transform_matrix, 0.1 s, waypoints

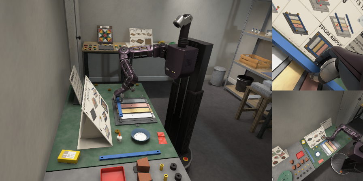R 501 -98 79, -1 0 -100, 93 -38 0, 17, tips 13 23 105, 19 53 106, 5 53 105, -8 36 47, -18 35 42. Base. Camera 1052 884 765, -52 -72 -46, -83 55 7
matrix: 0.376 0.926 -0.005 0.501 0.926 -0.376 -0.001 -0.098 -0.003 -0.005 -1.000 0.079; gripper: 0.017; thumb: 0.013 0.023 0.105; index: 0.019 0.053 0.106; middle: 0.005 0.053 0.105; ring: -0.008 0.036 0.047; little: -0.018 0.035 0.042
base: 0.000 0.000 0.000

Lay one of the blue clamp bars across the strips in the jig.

matrix: 0.375 0.927 -0.006 0.501 0.927 -0.375 0.001 -0.097 -0.002 -0.006 -1.000 0.069; gripper: 0.002; thumb: 0.015 0.042 0.098; index: 0.018 0.042 0.102; middle: 0.005 0.044 0.102; ring: -0.008 0.035 0.048; little: -0.018 0.034 0.043
